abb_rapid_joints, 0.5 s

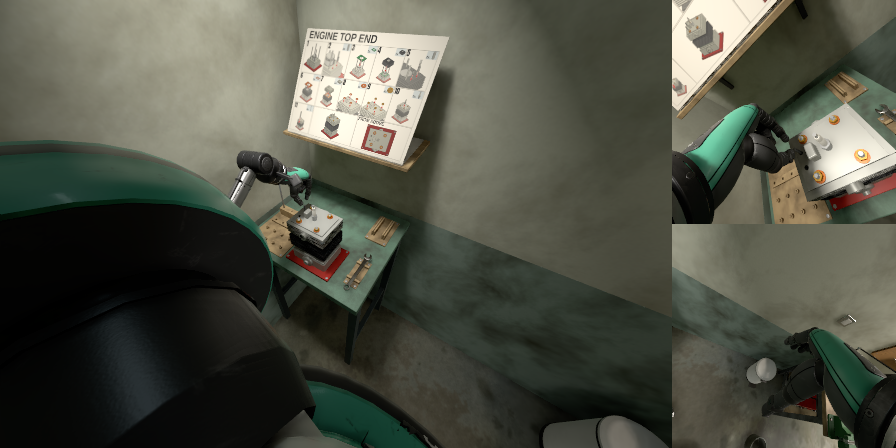R joints 25 69 24 112 74 -107 13, 378 -439 533, 0 0 -100, 100 0 0, 96, tips 15 -12 123, 21 106 124, 4 106 125, -13 107 122, -28 104 102. L joints -10 30 37 110 42 -73 -11, 397 511 235, 10 2 -99, -98 -16 -11, 5, tips 15 -33 124, 15 -61 125, 7 -43 74, -10 -42 64, -22 -39 59. Torso joints 444. Base. Head 43 45. Camera 60 55 680, 52 48 -71, 68 -73 0
T_ROB_R: MoveAbsJ [24.8,68.9,23.6,111.9,74.1,-106.8,13.0], vmax, fine, tool0;
T_ROB_R: g_MoveTo 96.0;
T_ROB_R: Set_thumb [15.0,-12.1,123.1];
T_ROB_R: Set_index [21.1,105.6,124.2];
T_ROB_R: Set_middle [3.9,106.3,125.3];
T_ROB_R: Set_ring [-12.5,106.7,121.6];
T_ROB_R: Set_little [-28.1,104.4,102.2];
T_ROB_L: MoveAbsJ [-10.2,30.0,36.7,109.7,41.9,-73.0,-11.0], vmax, fine, tool0;
T_ROB_L: g_MoveTo 4.6;
T_ROB_L: Set_thumb [15.2,-32.6,124.3];
T_ROB_L: Set_index [15.5,-61.0,125.3];
T_ROB_L: Set_middle [6.7,-43.5,74.0];
T_ROB_L: Set_ring [-10.5,-41.7,64.4];
T_ROB_L: Set_little [-21.6,-38.8,59.4];
Set_torso [443.9];
Set_base [0.0,0.0,0.0];
Set_head [43.0,44.9];

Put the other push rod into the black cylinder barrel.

T_ROB_R: Set_thumb [14.9,-12.0,123.1];
T_ROB_L: MoveAbsJ [-9.6,31.1,37.2,110.6,42.5,-75.0,-10.0], vmax, fine, tool0;
T_ROB_L: Set_index [16.1,-60.5,125.3];
T_ROB_L: Set_middle [6.6,-43.5,74.2];
T_ROB_L: Set_ring [-10.4,-39.9,66.0];
T_ROB_L: Set_little [-21.2,-38.8,59.3];
Set_base [0.0,-0.1,0.0];
